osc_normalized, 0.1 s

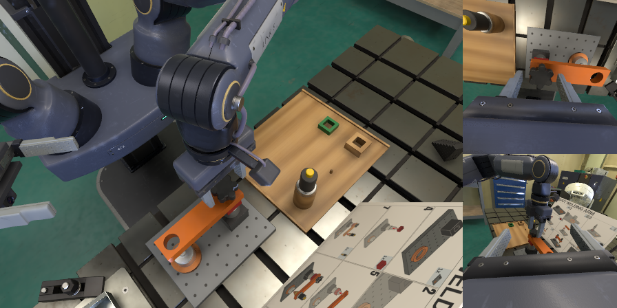R 373 -176 285, 55 83 -7, 81 -52 27, 110. L 486 0 161, 0 0 -100, 4 -100 0, 62. Camera 691 -108 625, -44 29 -85, 67 74 -10

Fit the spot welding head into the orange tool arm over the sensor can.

[0.000, 0.000, 0.000, 0.000, 0.000, 0.000, -1.00, 0.006, 0.019, 0.042, 0.001, -0.056, 0.000, -0.13]
